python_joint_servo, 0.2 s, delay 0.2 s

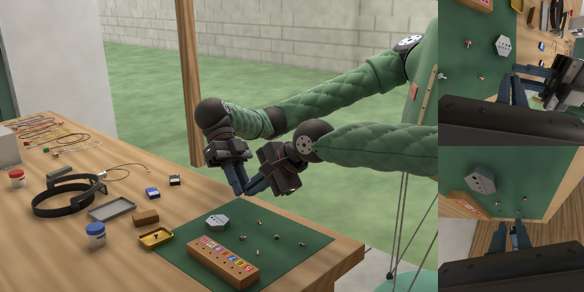R joints 69 -3 -61 80 -88 77 -63, 709 391 84, -30 67 -68, -74 -61 -28, 18. L joints -36 98 33 126 -94 37 76, 689 404 92, 61 -42 -68, 30 -67 68, 5. Torso joints 535. Camera 732 1359 568, 2 -93 -36, -100 0 -7
right.servo_j([1.197, -0.050, -1.063, 1.389, -1.535, 1.342, -1.103])
right.gripper.move(0.018)
left.servo_j([-0.623, 1.703, 0.578, 2.196, -1.639, 0.643, 1.335])
left.gripper.move(0.005)
torso.move(0.535)

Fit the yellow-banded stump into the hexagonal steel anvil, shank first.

right.servo_j([1.221, 0.035, -1.016, 1.415, -1.474, 1.400, -1.134])
left.servo_j([-0.621, 1.779, 0.575, 2.159, -1.565, 0.714, 1.322])
left.gripper.move(0.006)
